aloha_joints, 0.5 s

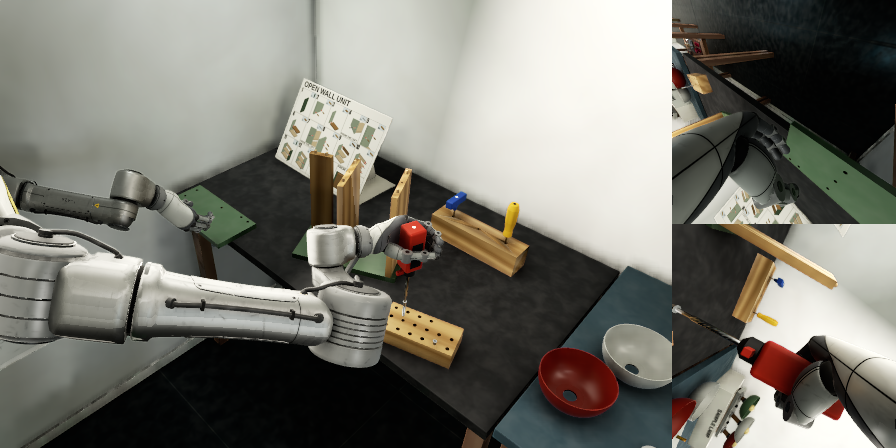R joints 58 46 -89 87 -15 -85 37, 763 -341 1023, 38 -91 -15, 92 38 3, 0, tips 18 42 128, 24 56 131, 6 50 130, -11 56 129. L joints 11 53 -46 111 7 -46 -48, 599 339 858, 77 44 -46, -14 83 55, 44, tips 14 -21 134, 24 -81 135, 6 -81 135, -11 -81 132. Torso joints 822. Base. Camera 27 -770 1736, 57 55 -61, 70 -71 0
[0.196, 0.922, -0.798, 1.945, 0.128, -0.796, -0.842, 0.42, 0.014, -0.021, 0.134, 0.024, -0.081, 0.135, 0.006, -0.081, 0.135, -0.011, -0.081, 0.132, 1.011, 0.810, -1.558, 1.513, -0.259, -1.486, 0.647, 0.00, 0.018, 0.042, 0.128, 0.024, 0.056, 0.131, 0.006, 0.050, 0.130, -0.011, 0.056, 0.129, 0.822, 0.000, 0.000, 0.000]

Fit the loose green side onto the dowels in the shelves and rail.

[0.152, 0.913, -0.904, 1.838, -0.131, -0.709, -1.004, 0.43, 0.013, -0.021, 0.134, 0.024, -0.081, 0.135, 0.006, -0.081, 0.135, -0.011, -0.081, 0.132, 1.011, 0.812, -1.556, 1.517, -0.255, -1.485, 0.647, 0.00, 0.009, 0.060, 0.122, 0.022, 0.045, 0.127, 0.006, 0.049, 0.130, -0.011, 0.054, 0.128, 0.822, 0.000, 0.000, 0.000]
